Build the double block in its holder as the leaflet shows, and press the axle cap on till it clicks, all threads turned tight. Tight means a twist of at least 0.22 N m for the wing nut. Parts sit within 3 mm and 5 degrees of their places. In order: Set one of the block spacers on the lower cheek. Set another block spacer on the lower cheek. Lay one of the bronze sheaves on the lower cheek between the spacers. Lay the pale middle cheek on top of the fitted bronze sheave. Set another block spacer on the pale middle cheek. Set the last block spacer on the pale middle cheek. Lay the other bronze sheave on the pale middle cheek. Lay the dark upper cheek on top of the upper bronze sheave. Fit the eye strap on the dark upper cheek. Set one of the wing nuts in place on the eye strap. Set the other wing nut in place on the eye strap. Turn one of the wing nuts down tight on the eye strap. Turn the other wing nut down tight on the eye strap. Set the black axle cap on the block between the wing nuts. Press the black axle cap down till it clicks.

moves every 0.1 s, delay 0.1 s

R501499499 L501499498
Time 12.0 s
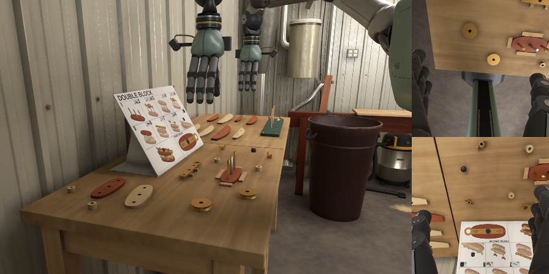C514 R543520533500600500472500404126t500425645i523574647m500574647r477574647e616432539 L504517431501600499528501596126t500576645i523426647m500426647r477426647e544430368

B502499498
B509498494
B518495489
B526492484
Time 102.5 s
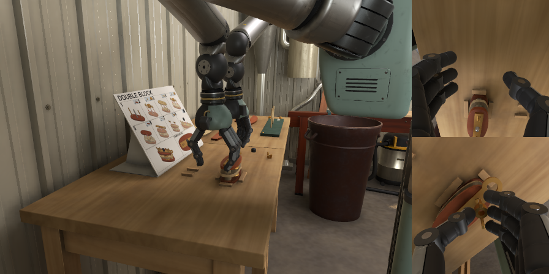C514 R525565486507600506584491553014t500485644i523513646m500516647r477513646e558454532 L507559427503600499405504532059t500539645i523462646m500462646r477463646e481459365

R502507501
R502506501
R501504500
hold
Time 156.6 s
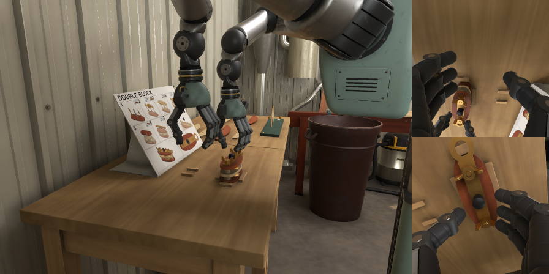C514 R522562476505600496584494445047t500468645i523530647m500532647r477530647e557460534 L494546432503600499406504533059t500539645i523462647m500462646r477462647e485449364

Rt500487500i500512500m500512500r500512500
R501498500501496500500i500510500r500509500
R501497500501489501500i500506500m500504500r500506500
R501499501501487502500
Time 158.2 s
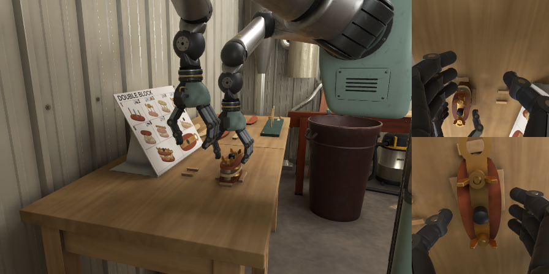C514 R522573476503600499593497464074t500454645i523545647m500545647r477545647e554466532 L494546432503600499406504533059t500539645i523462647m500462646r477462647e485449364

hold
hold
hold
Rt500503500i500497500m500497500r500497500
R502500500t500507500i500493500m500493500r500493500
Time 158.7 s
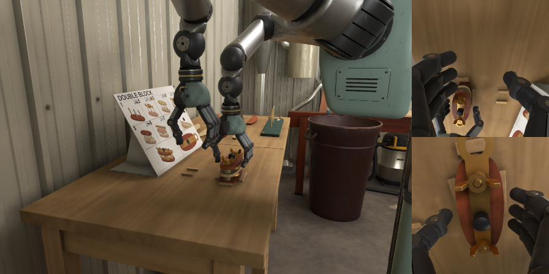C514 R522574476503600499593497464073t500454645i523544647m500544647r477544647e554466532 L494546432503600499406504533059t500539645i523462647m500462646r477462647e485449364

Rt500510500i500490500m500490500r500490500
Rt500512500i500489500m500489500r500489500
Rt500511500i500489500m500489500r500489500
Rt500502500i500499500m500499500r500499500
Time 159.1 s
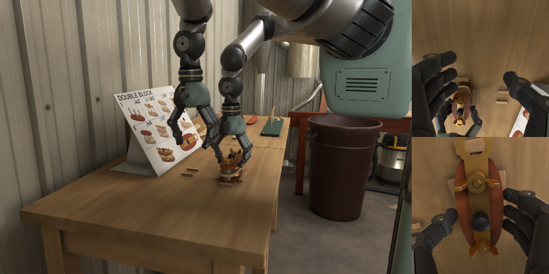C514 R522575476503600499593497464054t500463645i523534647m500535647r477534647e554467532 L494546432503600499406504533059t500539645i523462647m500462646r477462647e485449364

R501499501500501500500t500507498i500498499m500497499r500499499
Rt500512497i500496498m500495498r500496498
R501500501500499500500i500495499m500494499r500495499
R501499500500497500500t500513498i500492499m500491499r500492499
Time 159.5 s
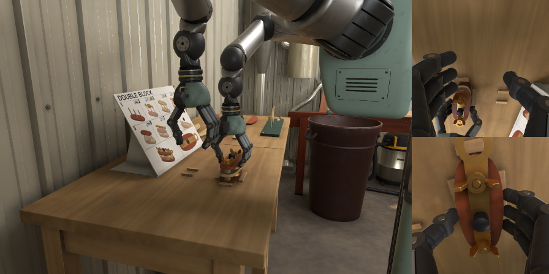C514 R522575476503600499593497464054t500465645i523535646m500536647r477535646e554467532 L494546432503600499406504533059t500539645i523462647m500462646r477462647e485449364

R502499500500496500500
R502499500500496500500
R501499500500496500500
R501499501500497500500
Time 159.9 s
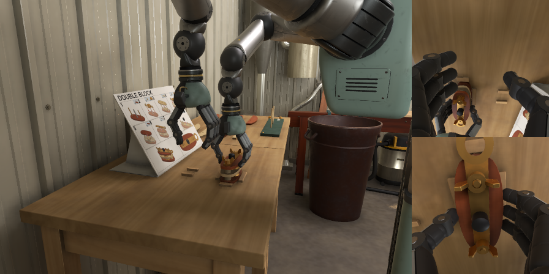C514 R522575476504600499595496469053t500464645i523534647m500535647r477534646e554466531 L494546432503600499406504533059t500539645i523462647m500462646r477462647e485449364

R501499501500498500500
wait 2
R501498500t500507499i500496500m500496500r500497500
Rt500499500i500499500m500499500r500499500
Ri500501500m500501500r500501500
R502497500
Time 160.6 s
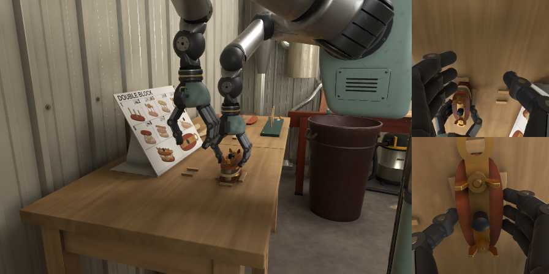C514 R522575476504600499595496470055t500463645i523535647m500536647r477534647e554466531 L494546432503600499406504533059t500539645i523462647m500462646r477462647e485449364

R501491500t500499500i500501500m500501500r500501500
R501484500i500501500m500501500r500501500e503487500
R502478500t500495500i500505500m500505500r500505500
R502475500t500492500i500508500m500508500r500509500
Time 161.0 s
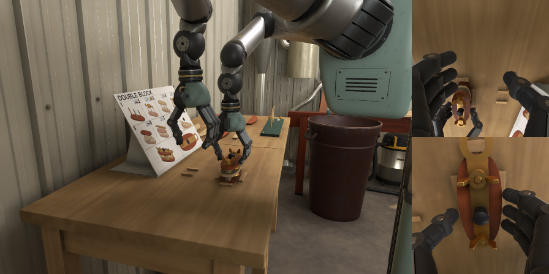C514 R522570476504600499596496471058t500462645i523536647m500537647r477536647e555461531 L494546432503600499406504533059t500539645i523462647m500462646r477462647e485449364

R502477500t500492500i500508500r500509500
R501482501
R502490501
Rr500501500
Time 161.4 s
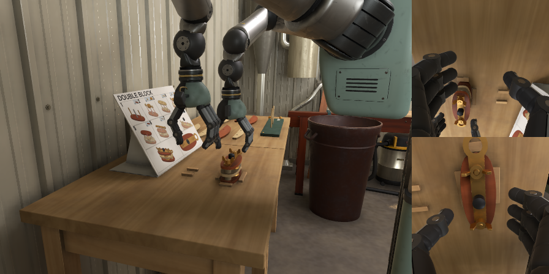C514 R522561476503600499595496470072t500454645i523544647m500544647r477544647e557457532 L494546432503600499406504533059t500539645i523462647m500462646r477462647e485449364

hold
hold
R501495500t500497500i500503500m500504500r500503500
R502489500
R504485502i500503500
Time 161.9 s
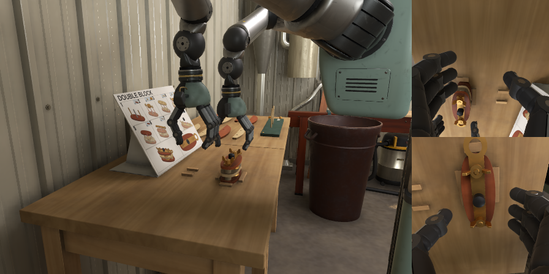C514 R522559476504600499595496470076t500453645i523546647m500546647r477546647e558455532 L494546432503600499406504533059t500539645i523462647m500462646r477462647e485449364

R506482506
R513479513t500499500
R521477520
R525478525
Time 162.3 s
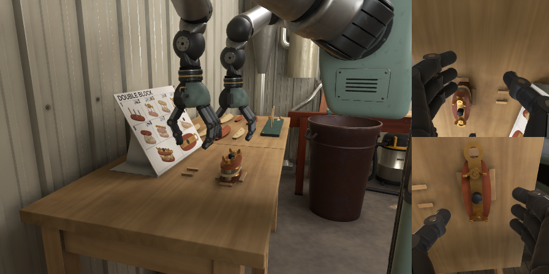C514 R526551480504600499595496470079t500451645i523548647m500548647r477547647e565450538 L494546432503600499406504533059t500539645i523462647m500462646r477462647e485449364

R527479527e532485524
R526480527e533486522
R524481524e532488520
R519486518e526486512
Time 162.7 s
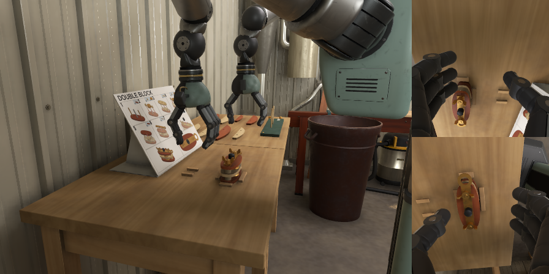C514 R537542491503600499595497470079t500451645i523548647m500548647r477547647e579444548 L494546432503600499406504533059t500539645i523462647m500462646r477462647e485449364

R514490513e519484504
R507494506e510490500
R502498501
hold
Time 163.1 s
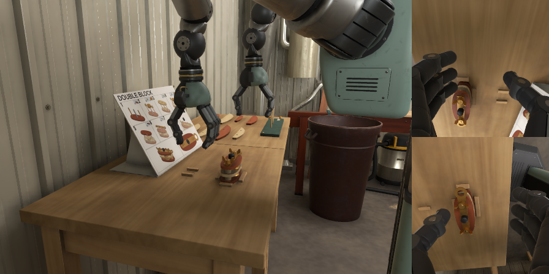C514 R542539496504600499595496470079t500451645i523548647m500548647r477547647e585440549 L494546432503600498406504533059t500539645i523462647m500462646r477462647e485449364

R501500500
hold
hold
hold
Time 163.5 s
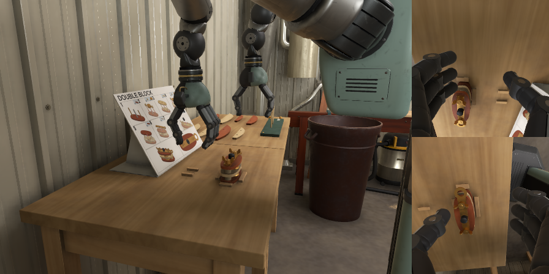C514 R541539496504600499595496470079t500451645i523548647m500548647r477547647e585440549 L494546432503600498406504533059t500539645i523462647m500462646r477462647e485449364

hold
hold
hold
hold
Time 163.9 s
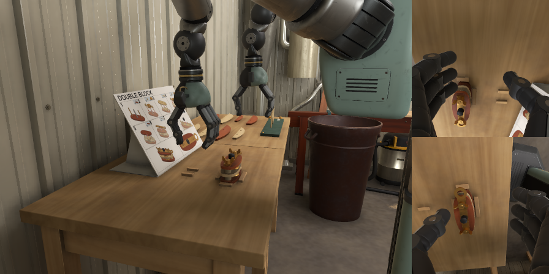C514 R541539496504600499595496470079t500451645i523548647m500548647r477547647e585440549 L494546432503600499406504533059t500539645i523462647m500462646r477462647e485449364

hold
hold
hold
hold
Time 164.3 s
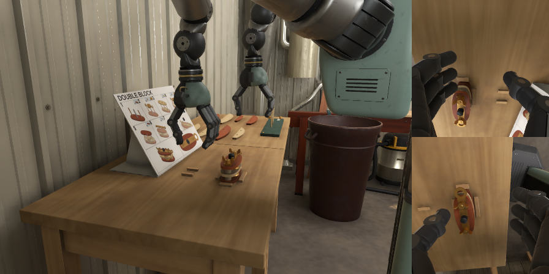C514 R541539496504600499595496470079t500451645i523548647m500548647r477547647e585440549 L494546432503600499406504533059t500539645i523462647m500462646r477462647e485449364

done
